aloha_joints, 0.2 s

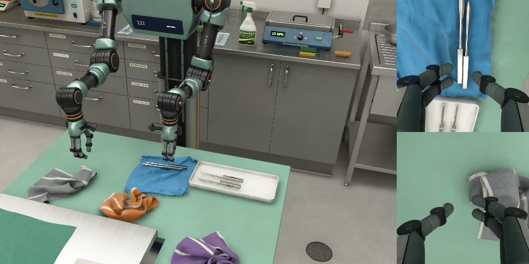R joints 35 -11 60 -2 -94 6, 595 -112 937, 0 12 -99, 100 1 0, 27, tips 0 -23 145, 12 21 147, -12 21 146. L joints 11 -8 93 -8 -104 6, 478 194 918, 0 0 -100, -99 -11 0, 27, tips 0 22 145, 12 -23 146, -12 -22 146. Torso joints 860. Base. Camera 1690 709 1884, -79 -27 -55, -32 95 1
[0.197, -0.133, 1.625, -0.136, -1.817, 0.102, 0.22, 0.000, 0.022, 0.145, 0.012, -0.023, 0.146, -0.012, -0.022, 0.146, 0.616, -0.192, 1.042, -0.033, -1.649, 0.102, 0.21, 0.000, -0.023, 0.145, 0.012, 0.021, 0.147, -0.012, 0.021, 0.146, 0.860, 0.000, 0.000, 0.000]

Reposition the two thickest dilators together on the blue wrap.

[0.190, -0.124, 1.574, -0.116, -1.761, 0.128, 0.19, 0.000, 0.022, 0.146, 0.012, -0.022, 0.146, -0.012, -0.021, 0.146, 0.616, -0.192, 1.042, -0.033, -1.649, 0.101, 0.21, 0.000, -0.023, 0.145, 0.012, 0.022, 0.147, -0.012, 0.022, 0.146, 0.860, 0.000, 0.000, 0.000]
